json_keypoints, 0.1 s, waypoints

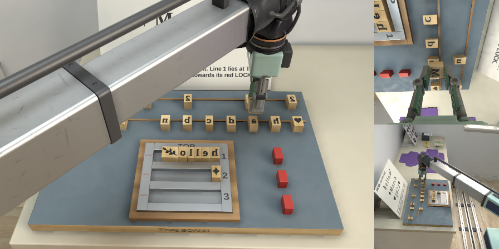R 668 650 98, 0 0 -100, -1 100 0, 27. Camera 551 103 584, -3 70 -72, 100 4 -1
{"arm": {"points": [667.9, 649.8, 217.7, 668.2, 626.4, 97.6, 667.7, 673.5, 97.7]}}

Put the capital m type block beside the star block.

{"arm": {"points": [605.3, 565.9, 216.5, 606.1, 546.5, 96.6, 605.4, 584.6, 96.5]}}
